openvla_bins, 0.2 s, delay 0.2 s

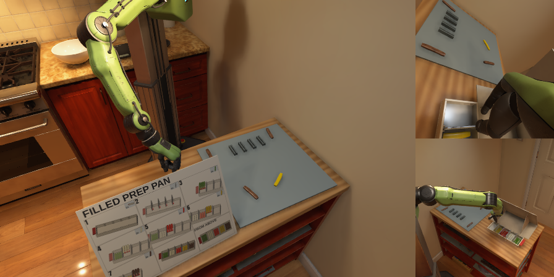R -140 113 891, -9 83 55, 99 12 -1, 4, tips 15 33 124, 15 61 125, 7 43 74, -10 40 66. Base. Camera 830, -1 -72 -69

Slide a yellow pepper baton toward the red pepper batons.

131 128 136 126 151 143 9 128 128 128 128 128 128 128 128 128 128 128 128 128 128 128
